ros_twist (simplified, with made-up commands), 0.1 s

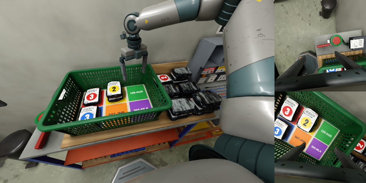R 582 -156 259, 1 0 -100, 29 -96 0, 128. L 442 437 294, 0 0 -100, 99 -12 0, 128. Base. Head -18 46. Camera 131 -23 595, 66 -22 -72, -31 -95 0

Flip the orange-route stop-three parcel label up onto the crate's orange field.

right_twist: {linear: {x: -0.117, y: -0.208, z: -0.001}, angular: {x: -0.07, y: -0.04, z: 0.58}}
right_gripper: {position: 0.128}
left_twist: {linear: {x: 0.000, y: 0.000, z: 0.000}, angular: {x: 0.00, y: 0.00, z: 0.00}}
left_gripper: {position: 0.128}
cmd_vel: {linear: {x: 0.000, y: 0.000}, angular: {z: 0.00}}
head: {pan: 0.00, tilt: 0.00}
